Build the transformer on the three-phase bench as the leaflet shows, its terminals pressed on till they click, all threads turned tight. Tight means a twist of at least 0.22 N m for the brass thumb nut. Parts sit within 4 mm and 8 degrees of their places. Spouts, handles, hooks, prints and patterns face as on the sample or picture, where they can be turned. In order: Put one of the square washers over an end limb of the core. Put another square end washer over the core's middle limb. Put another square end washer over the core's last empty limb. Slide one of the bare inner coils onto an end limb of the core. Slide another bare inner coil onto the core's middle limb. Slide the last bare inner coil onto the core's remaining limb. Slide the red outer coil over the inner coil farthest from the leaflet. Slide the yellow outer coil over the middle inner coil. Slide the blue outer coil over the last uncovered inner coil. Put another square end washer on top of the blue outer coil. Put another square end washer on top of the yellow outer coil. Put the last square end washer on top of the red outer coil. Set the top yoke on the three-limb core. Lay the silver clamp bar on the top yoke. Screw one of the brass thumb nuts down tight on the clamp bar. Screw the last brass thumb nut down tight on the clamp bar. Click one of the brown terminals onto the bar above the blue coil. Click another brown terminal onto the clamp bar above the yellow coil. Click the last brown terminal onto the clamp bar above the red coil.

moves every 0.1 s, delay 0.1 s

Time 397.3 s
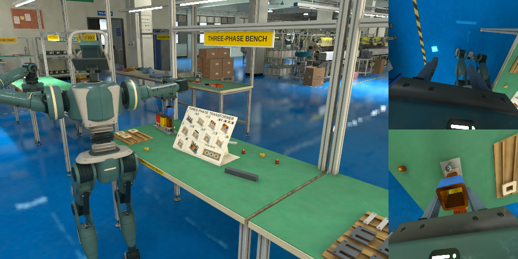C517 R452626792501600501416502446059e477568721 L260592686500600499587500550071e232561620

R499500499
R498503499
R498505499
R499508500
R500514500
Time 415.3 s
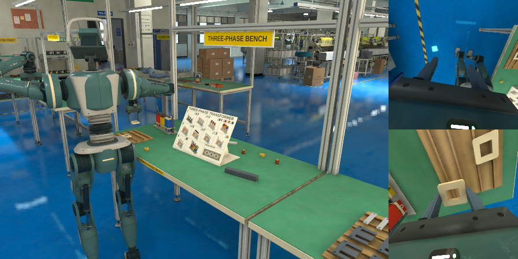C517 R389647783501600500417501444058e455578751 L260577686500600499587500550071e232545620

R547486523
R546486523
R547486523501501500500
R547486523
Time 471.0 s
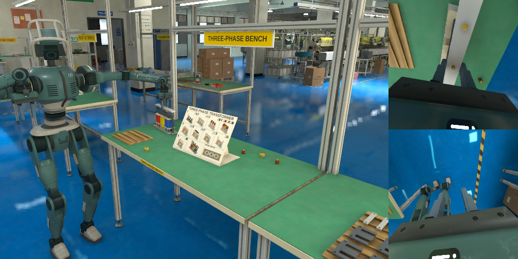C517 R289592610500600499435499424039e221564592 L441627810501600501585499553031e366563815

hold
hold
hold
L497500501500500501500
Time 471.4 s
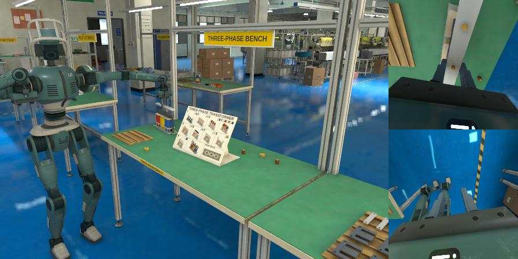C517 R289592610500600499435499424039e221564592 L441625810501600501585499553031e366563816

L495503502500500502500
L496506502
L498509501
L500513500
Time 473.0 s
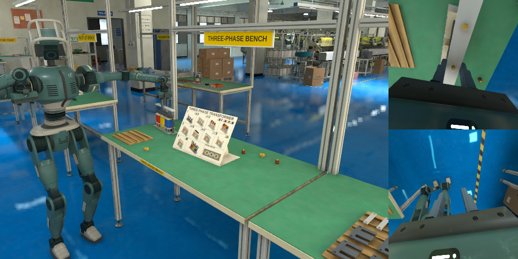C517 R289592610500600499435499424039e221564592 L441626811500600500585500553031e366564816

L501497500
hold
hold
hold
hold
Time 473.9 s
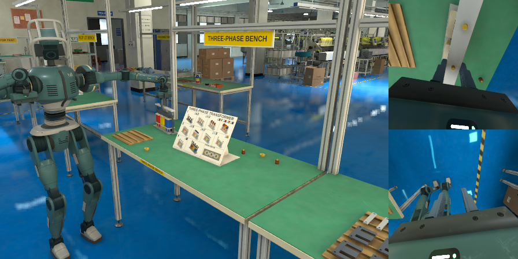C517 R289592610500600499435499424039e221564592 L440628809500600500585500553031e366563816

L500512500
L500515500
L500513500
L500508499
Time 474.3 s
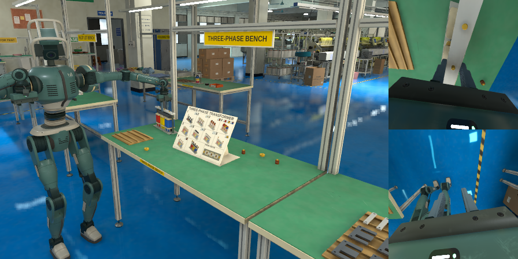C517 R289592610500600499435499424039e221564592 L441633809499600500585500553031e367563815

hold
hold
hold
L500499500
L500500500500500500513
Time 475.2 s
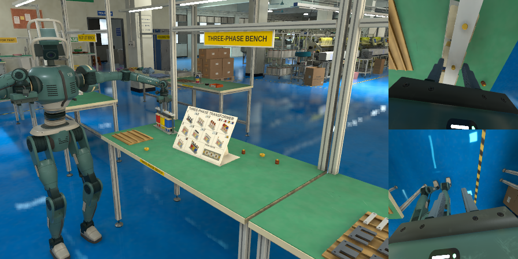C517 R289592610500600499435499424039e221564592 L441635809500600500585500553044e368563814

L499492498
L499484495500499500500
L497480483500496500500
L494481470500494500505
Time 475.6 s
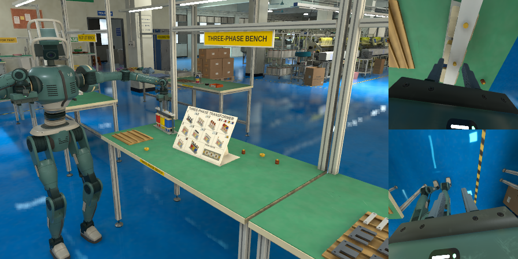C517 R289592610500600499435499424039e221564592 L440631807500600500584500554044e367563815

L492491457501492500500
L490501449500490500500
L490510446500489501500
L490514446500489501500
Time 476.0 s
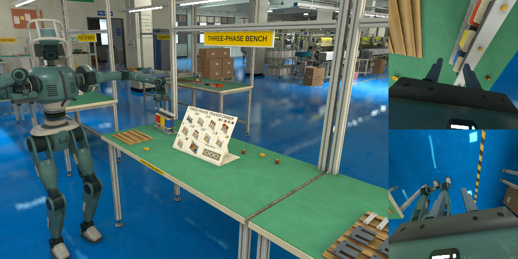C517 R289592610500600499435499424039e221564592 L437628789500600501577500564049e367563815

L490516447500489500500
L490517447499490500500
L490518448499490500500
L491518447500489500500
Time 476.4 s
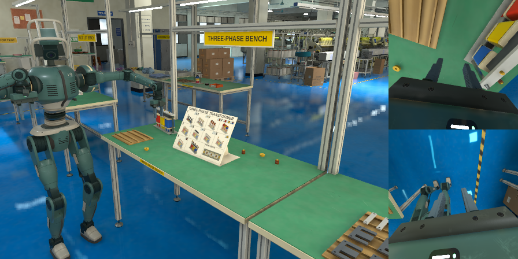C517 R289592610500600499435499424039e221564592 L432635767500600501567500575049e373562810

L491518447500489500500
Re500500499 L490517447500490500500e524498472
L490517448499490500500e524497470
L491516447499489500500
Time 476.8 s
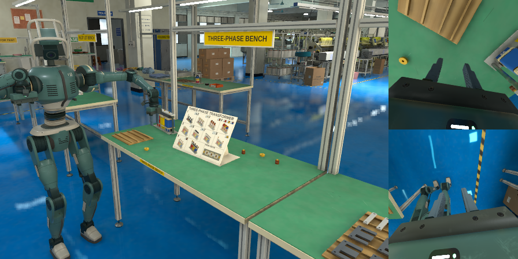C517 R289592610500600499435499424039e221564592 L428643745500600501555499584049e382562800

L490518448500489500500
L490519448500489500500
L490520449500490500500
L490522449500490500500
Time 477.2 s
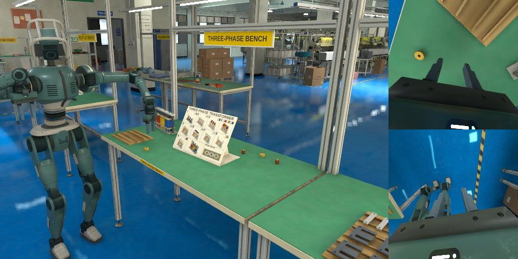C517 R289592610500600499435499424039e221564592 L424650723499600501541499591049e391563785

L491523450499490500500e514509453
L492522453499491500500e510510455
L494516464500493499500
L495512475500495499500
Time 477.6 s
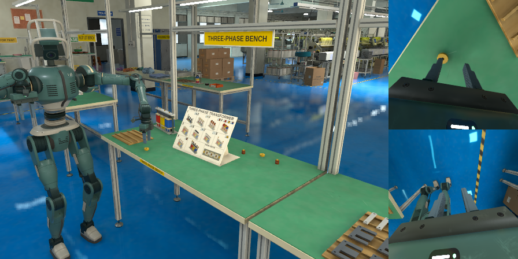C517 R289592610500600499435499424039e221564592 L420660703499600501528499596049e397567766

L498506488
hold
hold
hold
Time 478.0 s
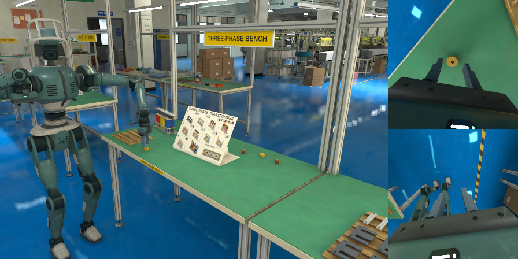C517 R289592610500600499435499424039e221564592 L419662698500600501525499597049e398569759

hold
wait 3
L502505499
L503510498500499500500
L502515498
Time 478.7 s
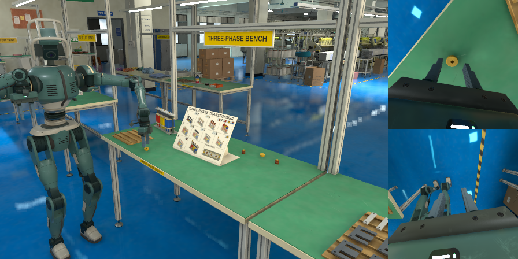C517 R289592610500600499435499424039e221564592 L419663698500600501525499597049e398570759

L502516499
L500514500
L500509500
L500505500
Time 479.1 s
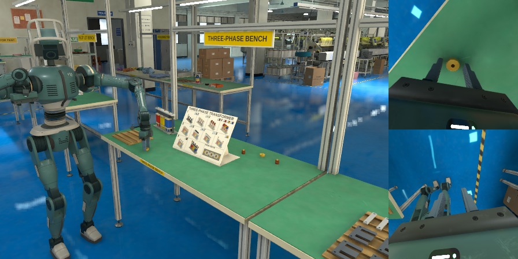C517 R289592610500600499435499424039e221564592 L420669698500600501524499597049e397573756

hold
hold
L500499500500500500460
L500499500500500500460
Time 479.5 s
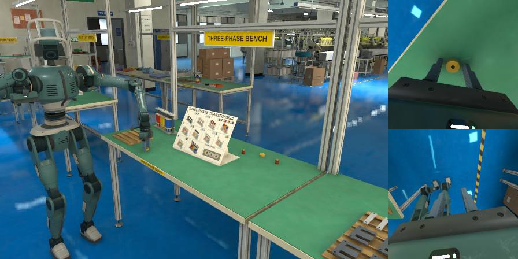C517 R289592610500600499435499424039e221564592 L420670698500600501524499597049e397574756

L500500500500500500460
L500500500500500500461
hold
hold
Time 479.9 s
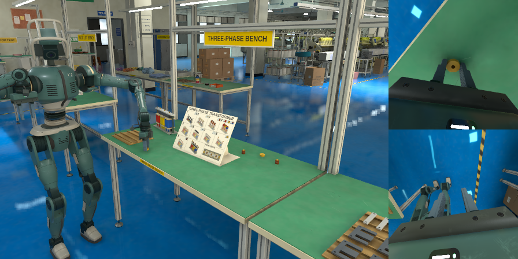C517 R289592610500600499435499424039e221564592 L420670698500600501524499597031e397574756

L500499500
L501492502500499500500
L503483506500497500500
L508474516499493500500
L512469527500488501500
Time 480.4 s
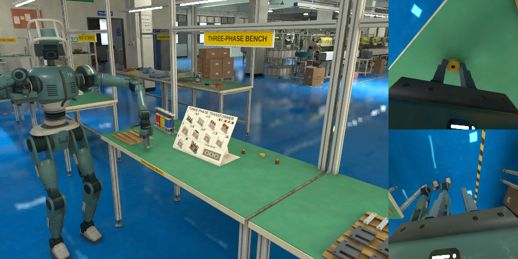C517 R289592610500600499435499424039e221564592 L421665699500600501522499598031e397572758

L516468537500483501500
L518470541500481500500
L519473544500481500500
L519475544500481500500
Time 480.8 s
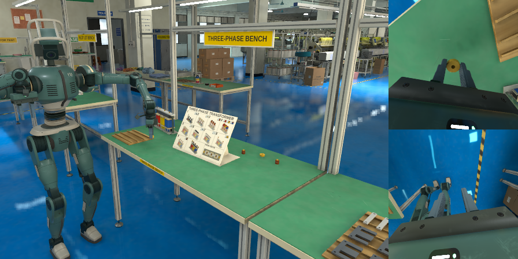C517 R289592610500600499435499424039e221564592 L428652715500600500497500600031e396566772

L519478544500480500500
L519480543500480500500
L519481544501480500500e490493523
L520481543501481500500e490494520
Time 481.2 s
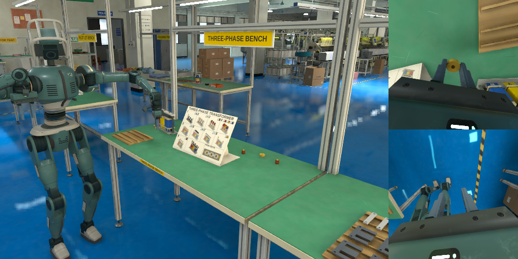C517 R289592610500600499435499424039e221564592 L436643733500600500469500595031e391563786

L519481543500481500500e490496519
L519481544500480500500e490498515
L519481544500480500500e492497513
L519482544500480500500
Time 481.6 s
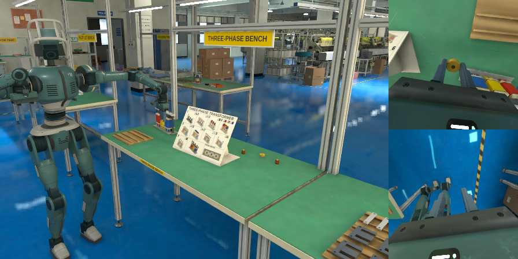C517 R289592610500600499435499424039e221564592 L444635751499600500443499582031e387561794

L520481544500480500500
L519482543501481500500
L519484542501481500500
L518488540500482500500
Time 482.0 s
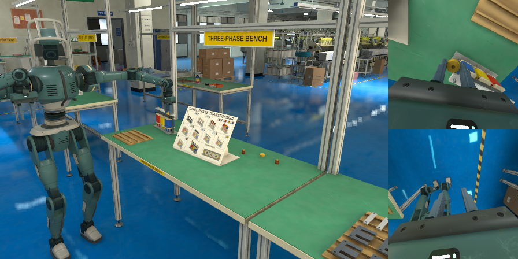C517 R289592610500600499435499424039e221564592 L452627769499600501423499563031e384560797

L514493532500485500500
L510498522501490499500
L505500511501495499500
hold
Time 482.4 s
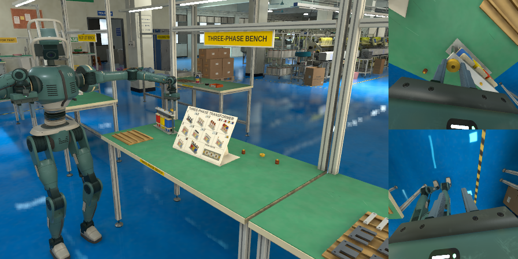C517 R289592610500600499435499424039e221564592 L458625781500600501412499547031e385560796

hold
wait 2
L500502500
L500505500500501501500
L500509499
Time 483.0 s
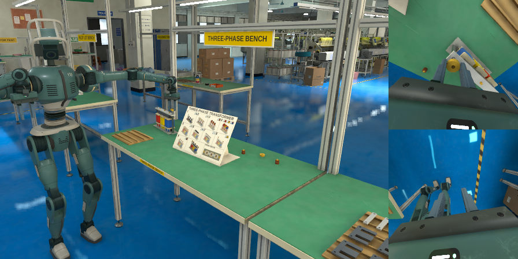C517 R289592610500600499435499424039e221564592 L458625782500600501412499547031e385560796

L500512499500500500500
L500511500
L499507501
L500504500
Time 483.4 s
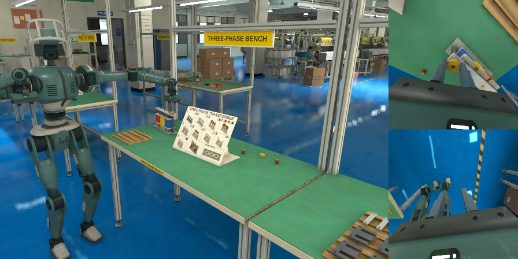C517 R289592610500600499435499424039e221564592 L458629782499600501412499547031e386561795

hold
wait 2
L500503500500503500500
L500503500500521500500
L500503500500541500500
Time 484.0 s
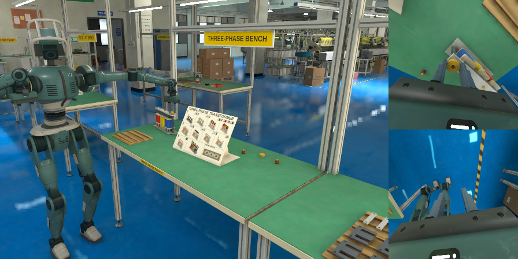C517 R289592610500600499435499424039e221564592 L458630782499600501413499548031e386561795

L500503500500552500500
L500503500500555500500
Re500500499 L500503500500555500500e501498499
L500503500500555500500
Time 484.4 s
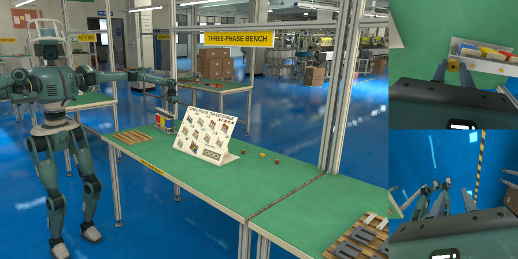C517 R289592610500600499435499424039e221564592 L458630782499600501460499592031e386562795

L500503499500555500500
L500503499500554501500
L500503499500555501500
L500503499500555500500
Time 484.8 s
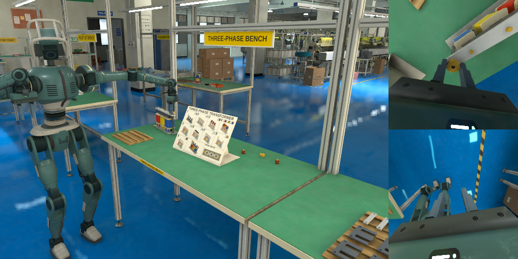C517 R289592610500600499435499424039e221564592 L458630782499600501536499593031e386561795

L500503499500555500500
L500503499500555500500
L500503499500555500500
L500503499500554501500
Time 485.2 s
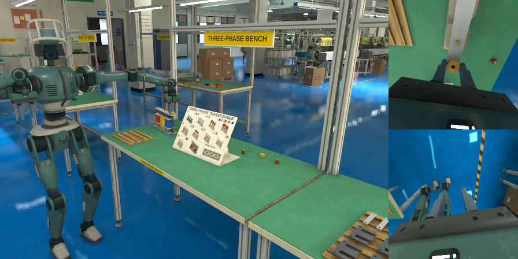C517 R289592610500600499435499424039e221564592 L458630782500600501591500541031e386562795

Re500500499 L500503499500554500500e501498498
L500503499500555500500
L500502499500555501500
L500502499500555500500
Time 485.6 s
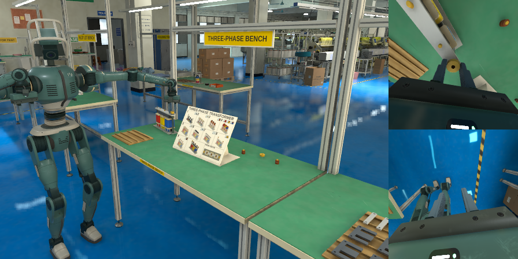C517 R289592610500600499435499424039e221564592 L458630782500600501594501466031e386561795

L500502499500555500500
L500502499500554500500
L500502499500554500500
L500502499500551500500
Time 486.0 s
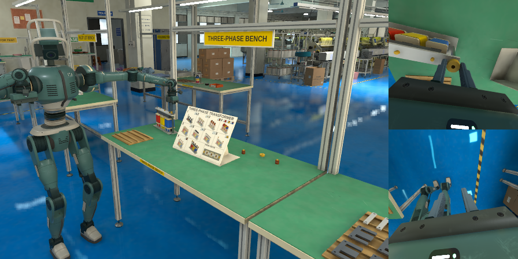C517 R289592610500600499435499424039e221564592 L458630782500600501544501410031e386562795

L500502499500534500500
hold
hold
hold
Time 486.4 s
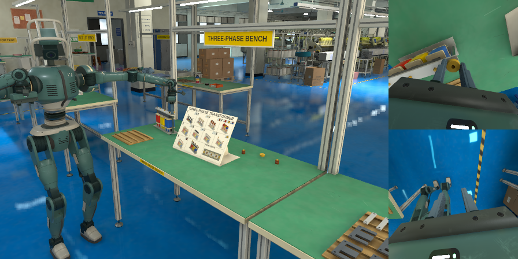C517 R289592610500600499435499424039e221564592 L458630782500600501497501400031e386562795

L500502499500501500510
L500502499500501500509
hold
hold
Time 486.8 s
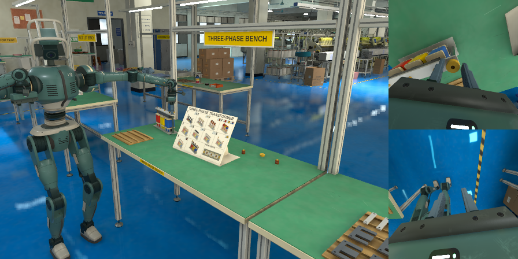C517 R289592610500600499435499424039e221564592 L458631782499600501496501400040e386562795

L500500500500487500500
L500500500500465500500
L500500500500449500500
L500500500500443500500e501497500
